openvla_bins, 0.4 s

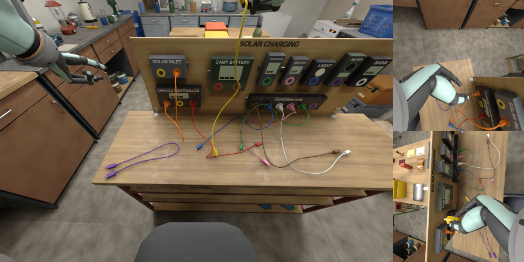R 98 -264 260, -51 -40 76, 50 58 64, 1, tips 14 29 104, 13 47 106, 6 38 52. L -269 -162 365, 55 -24 80, 64 -49 -59, 13, tips 13 -21 105, 13 -57 105, 5 -36 62. Base. Head 0 42. Camera 504, 0 -65 -76

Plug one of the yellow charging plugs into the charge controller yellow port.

92 160 186 125 127 129 0 128 128 128 128 128 128 128 128 128 128 128 128 128 128 128 41 128 128 128 128 128 128 128 128 128 128 128 128 128 128
